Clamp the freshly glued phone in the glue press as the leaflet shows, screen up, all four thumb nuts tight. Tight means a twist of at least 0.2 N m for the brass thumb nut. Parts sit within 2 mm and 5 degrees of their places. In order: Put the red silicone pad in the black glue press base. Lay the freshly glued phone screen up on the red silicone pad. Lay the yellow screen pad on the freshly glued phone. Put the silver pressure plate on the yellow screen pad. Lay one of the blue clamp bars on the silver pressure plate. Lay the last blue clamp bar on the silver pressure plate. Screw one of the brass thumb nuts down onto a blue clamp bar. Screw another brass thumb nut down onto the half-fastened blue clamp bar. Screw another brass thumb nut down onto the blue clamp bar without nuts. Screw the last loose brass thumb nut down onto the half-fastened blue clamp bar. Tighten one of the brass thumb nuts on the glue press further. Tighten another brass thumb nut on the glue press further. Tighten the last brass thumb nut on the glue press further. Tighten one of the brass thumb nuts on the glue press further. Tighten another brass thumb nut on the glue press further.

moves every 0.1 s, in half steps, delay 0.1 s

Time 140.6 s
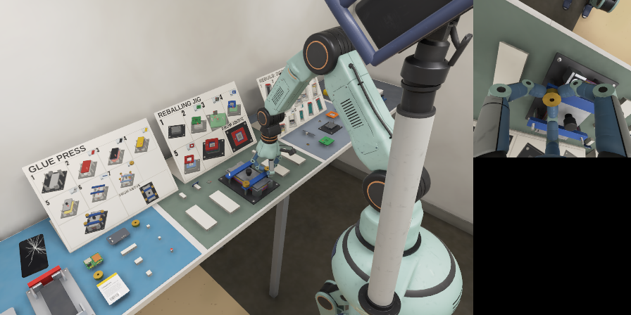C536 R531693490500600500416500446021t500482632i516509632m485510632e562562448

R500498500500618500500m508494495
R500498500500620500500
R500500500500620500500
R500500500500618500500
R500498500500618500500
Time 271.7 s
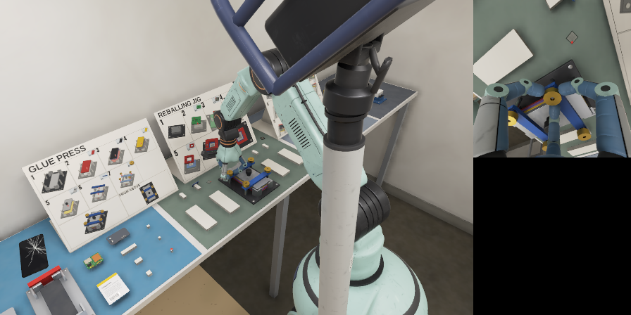C536 R494693486500600500521500598027t500478632i519508632m484514632e527569435

R500500500500434500500
R500500500500476500500m503495500
Rt500502498i495498497m504497497
Rt500508494i487492490m513493490
Rt500514490i480488483m520489483
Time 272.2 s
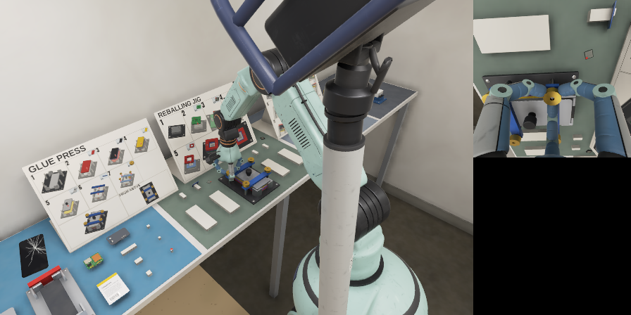C536 R494693486500600500481500598022t500482633i517509633m484510633e527569435

R500500500500508500500t500515489i479487482m521488482
R500498500500546500500m520488484
R500498500500586500500
R500498500500604500500m517486485
R498498499500602500500i477492483m514483485
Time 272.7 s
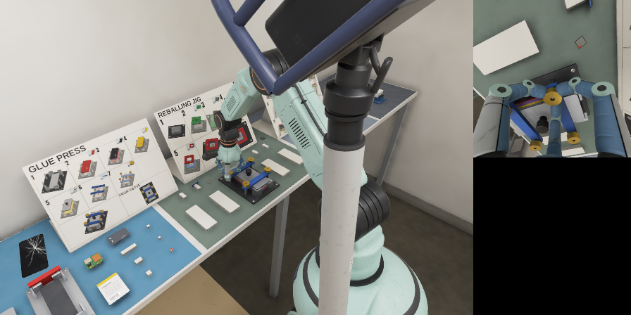C536 R494694486500600500523500597020t500482631i518504631m491514630e527569436

R497498500502566501500t500515490i476496484m511481486
Ri478499486m511478485
R501496498500504500500i478501486
hold
Ri477502486m511476485
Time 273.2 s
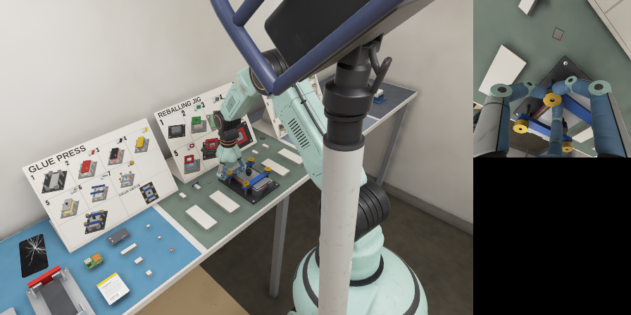C536 R494694486500600500559500581019t500483631i517500630m491516631e527569436

Rt500511493i482499489m511482488
Rt500504498i494500497m504494497
Rt500499500i501500500m500501500
Rt500497500i502502500m498502500
Rt500495500i503503500m496502500
Rt500493500i504509500m492501500
Rt500495501i505510501m491497501
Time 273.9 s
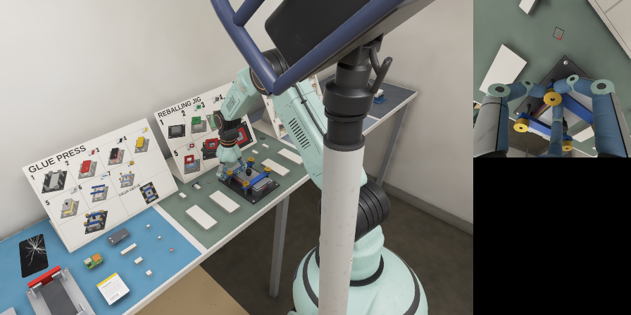C536 R494693486500600500559500581025t500480631i520501631m489518631e527569435

Ri502509501m493496501
Ri500505501m496496501
hold
R500498500500496500500i499501500
R500486500500478500500m499499500
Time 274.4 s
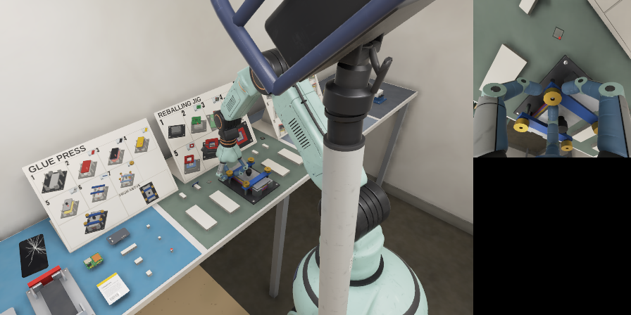C536 R494693486500600500559500581035t500475632i523512632m479513632e527569435

R503472500500456500500
R511468488500432500500
R522474476500414500500
R535484464500404500500
R545494453500402500500
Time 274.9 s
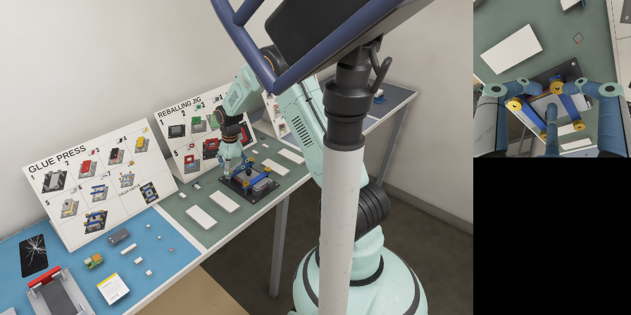C536 R496687483500600500513500599035t500475632i522512632m479512632e530564432

R548498448498400499500
R547502450498400499500
R534516463498406499500
R522528476498414499500
R510532490500432500500
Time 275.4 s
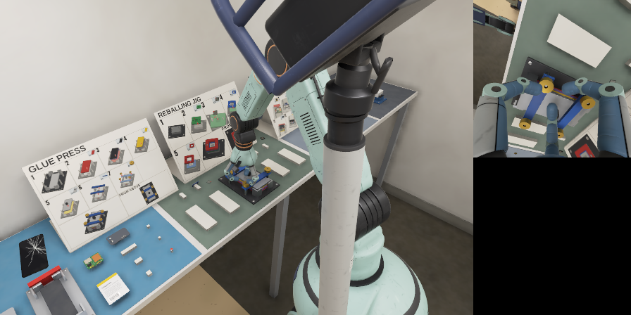C536 R508688471500600500429500570035t500475632i522512632m478512632e535557426

R502526497500452500500
R500516500500476500500
R500504500500492500500
R500500500
hold
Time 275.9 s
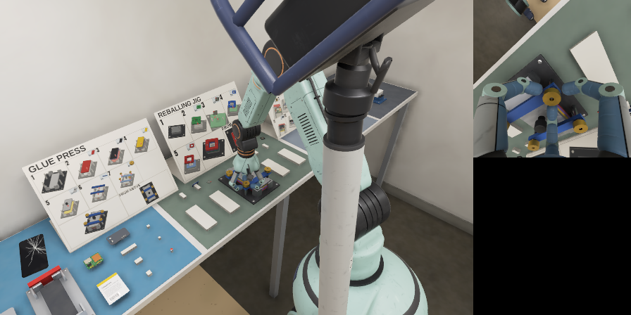C536 R510693470500600500408500538035t500475632i522512632m478512632e534559428

hold
Rt500505500i496498500m504498500
hold
R502500501i496498500m504498500
Rt500503500i496498500m504497500
Rt500498500i496498500m504497500
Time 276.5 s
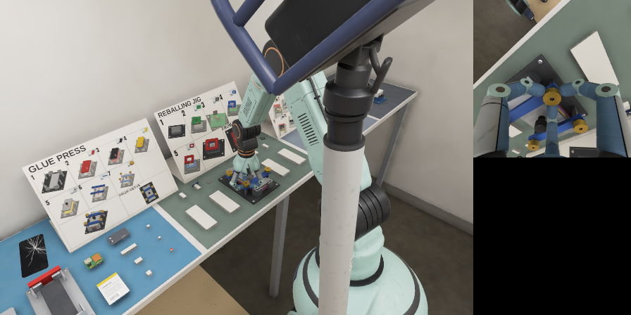C536 R510693470500600500408500538026t500479632i518510632m482510632e534559428

Ri498499500m504497500
Rt500503498i496498497m504498497
Rt500510495i487493491m512493491
R501502498500524500500t500516490i480489484m519489483
R500500500500568500500t500512493i484491488m516491487
R500498500500598500500t500509495i485493490m514492490
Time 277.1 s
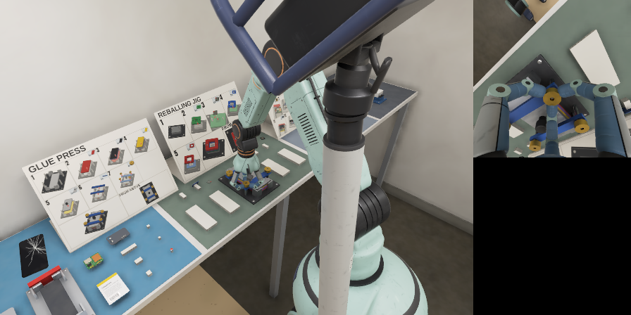C536 R510694470500600500411500545020t500481631i516508631m485508632e534559428

R500498500500608500500t500510494i484493489m515491488
R500498500500584500500t500512493i482492487m517489487
R500498500500540500500t500513491i480491485m519488484
Rt500514491i479491484
hold
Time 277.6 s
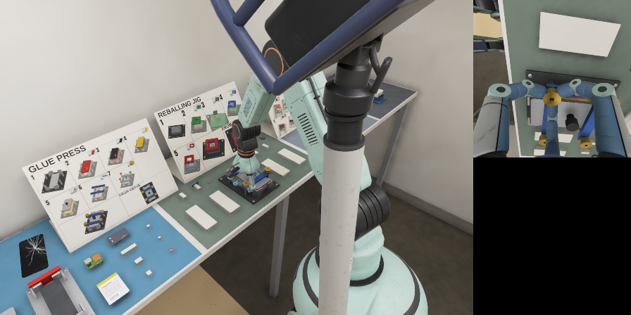C536 R510694470500600500465500594020t500482631i516507631m485509631e534559428

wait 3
R502496501
hold
hold
R502496501500550500500
R502496501500600500500i479492485
R502496501500616500500
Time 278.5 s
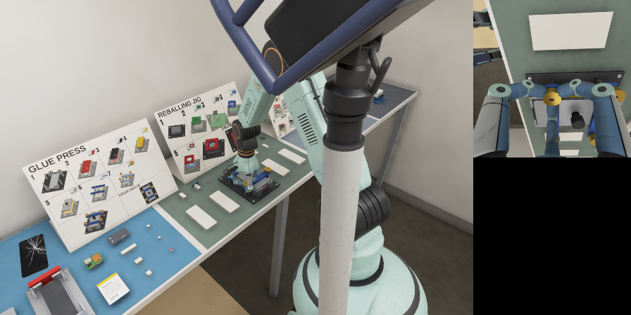C536 R510694470500600500489500599019t500482631i516507631m485509631e534559428

R502496501500612500500
R502496501500572500500
hold
Ri479493485
hold
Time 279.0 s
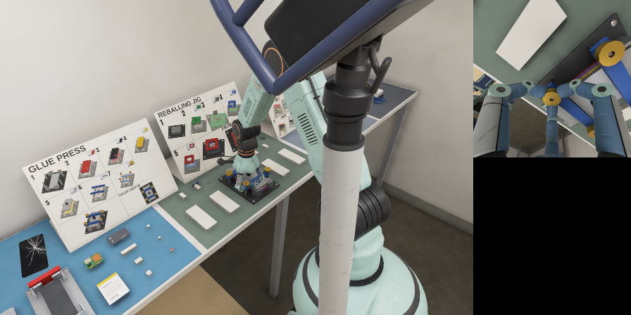C536 R510694470500600500551500586019t500482631i516507631m485509631e534559428

R502496501500510500500
R502496501500550500500
R502496501500594500500
R502496501501614498500
R502496501501612498500i478494485
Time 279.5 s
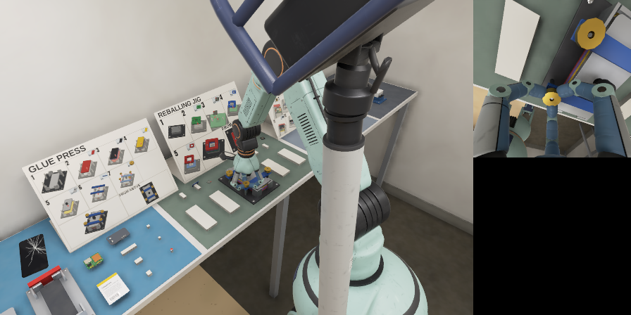C536 R510694470500600500584500554019t500482631i515508631m485509631e534559428

R500496500500570500500
hold
R502496501500504500500i478495484m519486483
hold
R501496498502510501500
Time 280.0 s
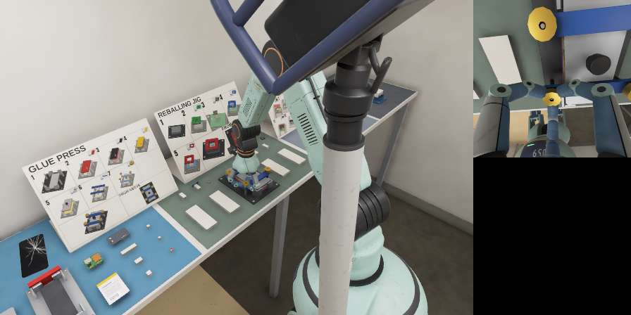C536 R510694470500600500599500515019t500483631i515507631m485510632e534559428

R501496498502550501500
R502496501500594500500
R500496500500614500500
R500496500500610500500i477497484m519484483
R501496498500570500500
